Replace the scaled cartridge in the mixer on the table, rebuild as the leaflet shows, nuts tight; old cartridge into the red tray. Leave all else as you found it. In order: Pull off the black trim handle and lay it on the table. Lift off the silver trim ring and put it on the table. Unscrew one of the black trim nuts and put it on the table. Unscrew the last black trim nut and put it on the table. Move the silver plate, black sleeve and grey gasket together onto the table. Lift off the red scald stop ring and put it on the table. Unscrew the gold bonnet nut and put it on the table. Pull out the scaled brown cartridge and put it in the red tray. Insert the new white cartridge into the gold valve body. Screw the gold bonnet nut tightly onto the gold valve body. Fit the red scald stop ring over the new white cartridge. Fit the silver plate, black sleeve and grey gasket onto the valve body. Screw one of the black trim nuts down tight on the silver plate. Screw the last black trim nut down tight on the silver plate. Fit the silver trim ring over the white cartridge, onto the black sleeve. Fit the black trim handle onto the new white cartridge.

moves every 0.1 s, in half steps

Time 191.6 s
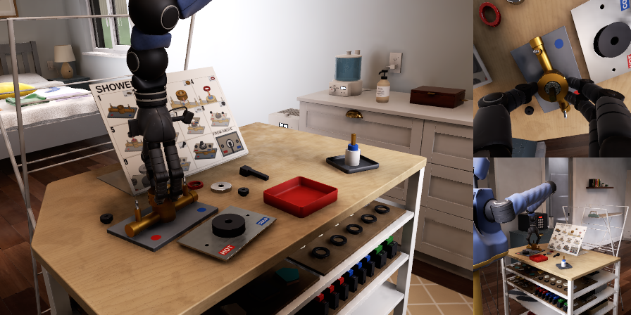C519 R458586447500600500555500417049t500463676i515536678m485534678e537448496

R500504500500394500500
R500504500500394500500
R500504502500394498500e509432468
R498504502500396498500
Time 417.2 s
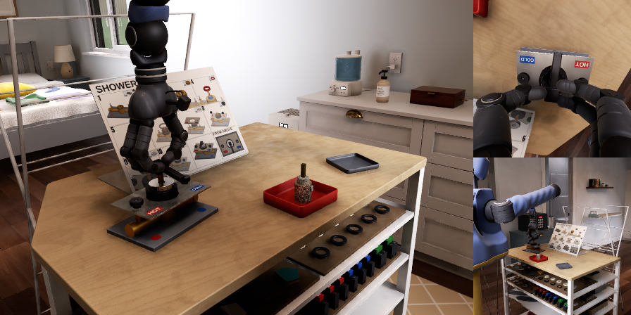C519 R458575447500600500445500417016t500479658i515516659m485519660e541455504

R496508498
R498506498
R498504498
R498504498
R500502498
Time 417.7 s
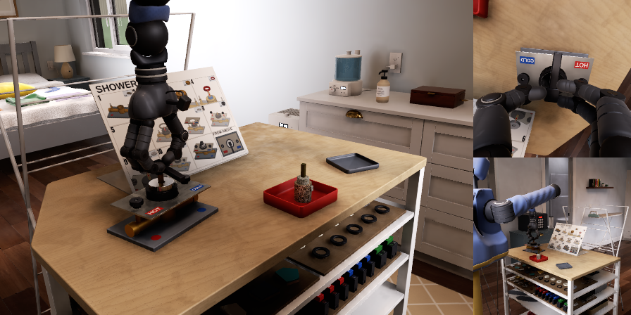C519 R459574447500600500445500417016t500479658i515517659m485519660e541455504

R502502500
R498504500
R496506500
R494508498
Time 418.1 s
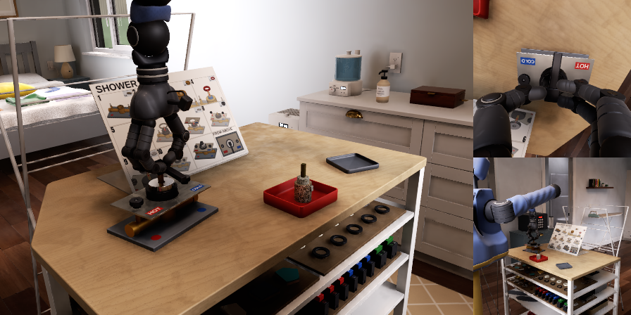C519 R459575447500600500445500417016t500479658i515517659m485519660e541455505

R496508500
R496510500
R494508500
R494506500
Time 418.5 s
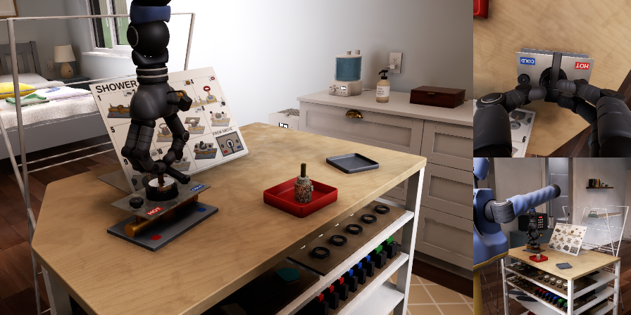C519 R459575447500600500445500417016t500479658i515516659m485519660e541456505

R498504498
hold
R496504498
R496502496
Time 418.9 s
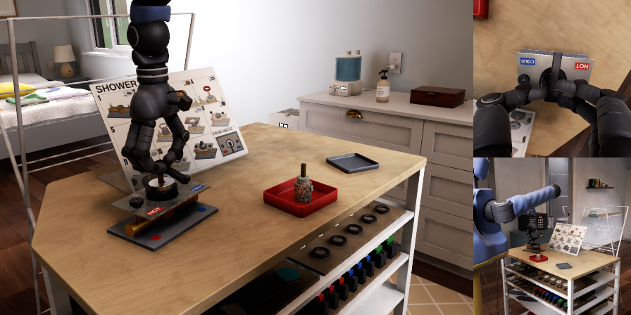C519 R459575447500600500445500417016t500479658i515517659m485519660e541456505

hold
R496506498
R496508498
R496508498
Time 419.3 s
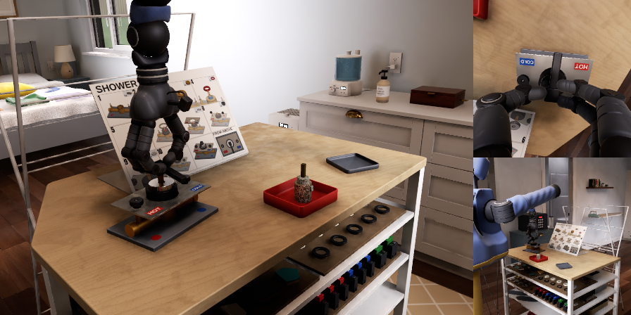C519 R459575447500600500445500417016t500479658i515517659m485519660e541456504

R496510500
hold
R496510500
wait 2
R496508500
hold
